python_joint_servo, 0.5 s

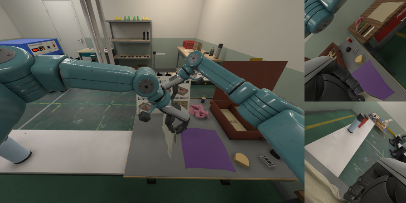R joints 89 18 -66 54 102 -83 -54, 573 -84 261, 0 0 -100, 4 100 0, 0, tips 15 35 124, 23 46 124, 4 47 125. L joints 112 15 -101 103 109 -44 -7, 372 -84 261, 1 0 -100, 0 100 0, 0, tips 15 -42 122, 20 -55 125, 4 -54 124. Torso joints 382. Base. Head 0 37. Camera 131 2 581, 80 0 -60, 0 -100 0
right.servo_j([1.548, 0.323, -1.151, 0.946, 1.785, -1.447, -0.935])
right.gripper.move(0.000)
right.move_thumb(0.015, 0.035, 0.124)
right.move_index(0.023, 0.046, 0.124)
right.move_middle(0.004, 0.047, 0.125)
left.servo_j([1.952, 0.259, -1.762, 1.790, 1.908, -0.767, -0.122])
left.gripper.move(0.000)
left.move_thumb(0.015, -0.042, 0.122)
left.move_index(0.020, -0.055, 0.125)
left.move_middle(0.004, -0.054, 0.124)
torso.move(0.382)
base.move(0.000, 0.000, 0.000)
head.move(0.002, 0.649)

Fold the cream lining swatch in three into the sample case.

right.servo_j([1.547, 0.326, -1.150, 0.947, 1.787, -1.447, -0.938])
right.move_thumb(0.017, 0.050, 0.119)
right.move_index(0.020, 0.037, 0.121)
right.move_middle(0.005, 0.043, 0.123)
left.servo_j([1.952, 0.254, -1.762, 1.786, 1.908, -0.767, -0.121])
left.move_thumb(0.017, -0.050, 0.119)
left.move_index(0.020, -0.048, 0.122)
left.move_middle(0.004, -0.052, 0.124)
base.move(0.015, -0.068, 0.024)
head.move(0.003, 0.648)
